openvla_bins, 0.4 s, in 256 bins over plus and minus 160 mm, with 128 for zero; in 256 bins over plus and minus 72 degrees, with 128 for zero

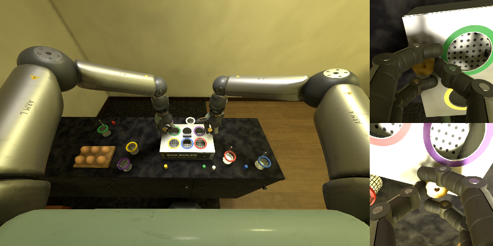R 153 45 729, 1 62 78, -36 -73 58, 20, tips 0 -13 144, 23 -6 139, 0 25 148, -23 -4 139. L -111 40 733, 0 62 79, 98 15 -12, 20, tips 0 10 142, 23 3 139, 0 -28 148, -23 3 139. Base. Head 0 52. Camera 1613, 0 -62 -79

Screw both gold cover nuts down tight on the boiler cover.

128 128 128 128 128 128 44 128 114 134 128 129 128 128 146 133 128 129 128 128 128 128 128 128 128 46 128 143 136 128 127 128 128 109 133 128 127 128 128 128 128 128 128
